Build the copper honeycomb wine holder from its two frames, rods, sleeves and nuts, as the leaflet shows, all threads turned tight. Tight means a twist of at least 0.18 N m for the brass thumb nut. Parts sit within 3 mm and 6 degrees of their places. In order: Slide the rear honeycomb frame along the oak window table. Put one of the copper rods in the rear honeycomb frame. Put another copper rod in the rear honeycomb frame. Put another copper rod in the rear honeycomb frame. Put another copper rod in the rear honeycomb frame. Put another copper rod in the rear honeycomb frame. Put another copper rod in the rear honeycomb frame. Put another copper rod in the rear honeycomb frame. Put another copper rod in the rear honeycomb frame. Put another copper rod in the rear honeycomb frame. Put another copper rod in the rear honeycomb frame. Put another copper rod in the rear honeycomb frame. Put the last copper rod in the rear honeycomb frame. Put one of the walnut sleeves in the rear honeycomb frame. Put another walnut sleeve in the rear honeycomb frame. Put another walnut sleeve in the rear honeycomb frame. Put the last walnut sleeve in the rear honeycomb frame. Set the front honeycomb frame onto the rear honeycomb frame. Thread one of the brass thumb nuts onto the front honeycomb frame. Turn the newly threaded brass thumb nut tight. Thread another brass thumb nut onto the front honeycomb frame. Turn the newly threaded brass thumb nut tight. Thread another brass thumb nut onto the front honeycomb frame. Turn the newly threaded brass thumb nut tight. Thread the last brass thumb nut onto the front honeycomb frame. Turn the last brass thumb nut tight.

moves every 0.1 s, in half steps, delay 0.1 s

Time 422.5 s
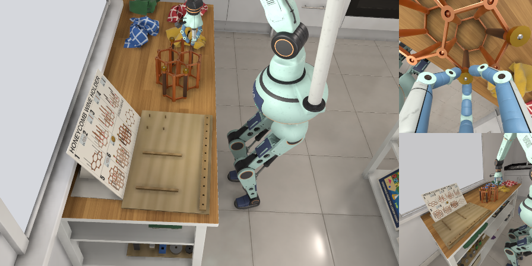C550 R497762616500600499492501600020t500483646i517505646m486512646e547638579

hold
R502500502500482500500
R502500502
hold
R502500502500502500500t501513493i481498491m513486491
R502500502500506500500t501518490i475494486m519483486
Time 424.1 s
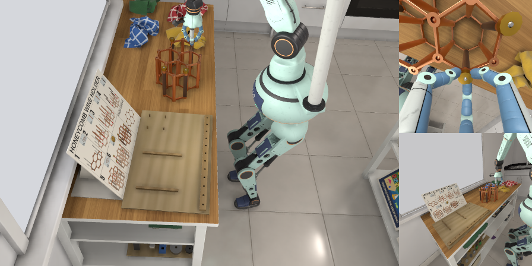C550 R498762616501600499506501600018t500483646i514510645m487511645e546638579

hold
hold
Rt501519490i479489487m515479487
hold
R500500500500504500500
R500500500500508500500t501519490i479489487m514478487
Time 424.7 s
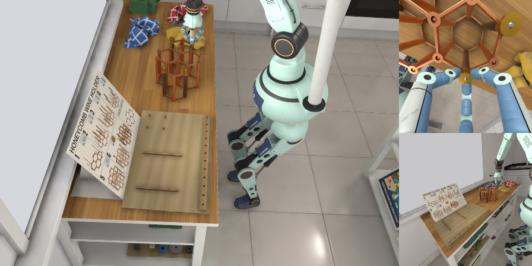C550 R498762616501600499503501600018t500483646i513510645m486511645e546638579

R500500500500514500500
R500500500500518500500
R500500498500518500500
hold
Rt501519489i479489487m513477487
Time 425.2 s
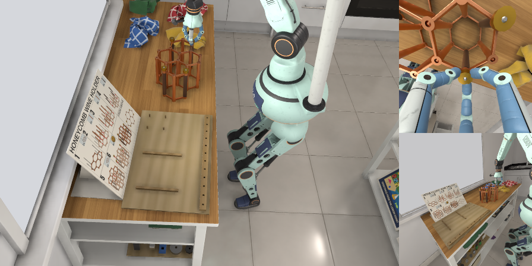C550 R498762616500600499515501599018t500483646i514509645m487511645e547638579

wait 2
R500498498t501512494i487494493m510488493
Rt500502499i498499499m501497499
Rt500498500i501501500m498501500
Rt500496500i503502500m496501500
R500498500t500492500i506504500m492502500
R500496500t500487500i513507500m485505500
R500482500t500489501i511506501m487504501
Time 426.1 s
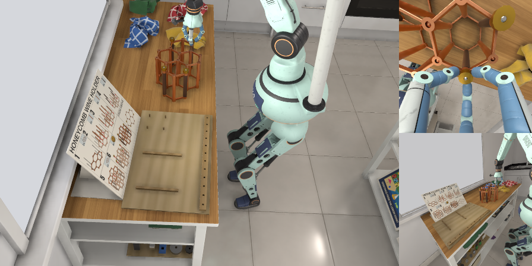C550 R498762616500600499515501599031t500476646i519512646m482514646e547638579

R502464498m492502501
R506448497
R513436494i501500500
R520430486
R526428483500500498500
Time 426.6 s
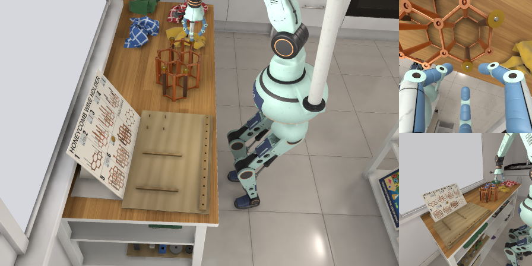C550 R500749615500600499515501599050t500467647i529517647m471516647e556632573

R526440483
R524452485
R518468488
R511478493
R504490497
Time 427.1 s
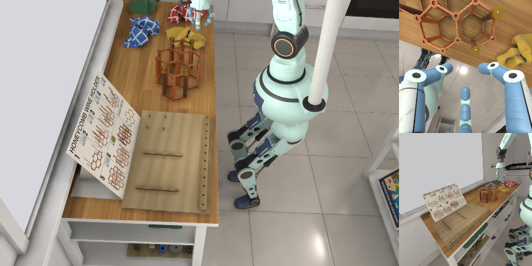C550 R506736611501600499515501599050t500467647i529517646m471516647e565627567

hold
R500500500
hold
hold
hold
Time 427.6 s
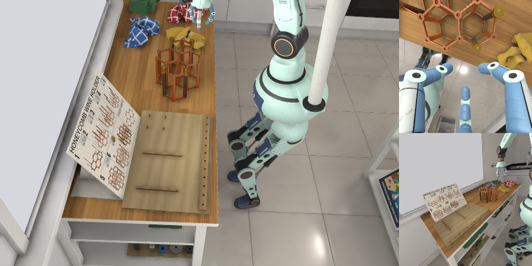C550 R506735611501600499515501599050t500467647i529517646m471516647e566627567

hold
hold
hold
hold
hold
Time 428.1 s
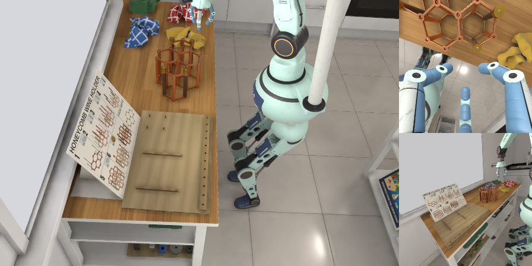C550 R506735611501600499515501599050t500467647i529517646m471516647e566627567

done
